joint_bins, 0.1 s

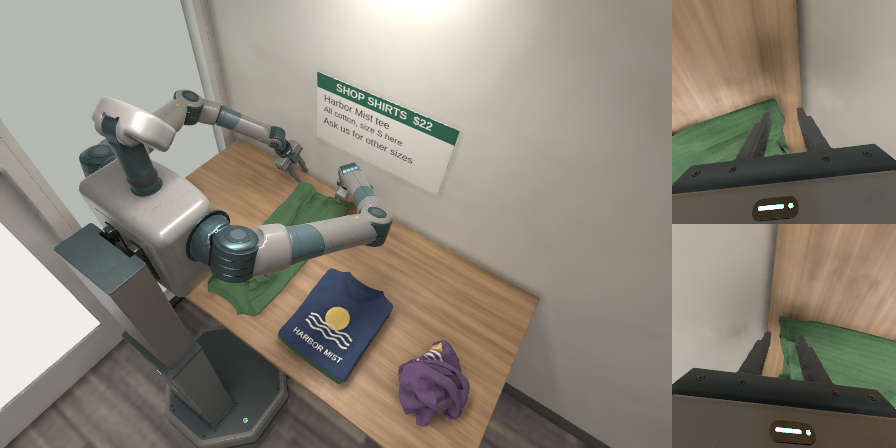R joints 69 28 -91 75 -114 54 -40, 762 -129 74, 33 21 -92, -94 -1 -34, 48. L joints 80 24 -111 76 -107 43 -29, 758 110 76, 34 -21 -92, 94 1 34, 48. Torso joints 887. Base. Camera -235 -704 1319, 53 33 -78, 57 -82 4

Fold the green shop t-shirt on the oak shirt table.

128 123 128 117 132 130 123 93 126 124 128 121 132 131 123 96 128 128 128 128
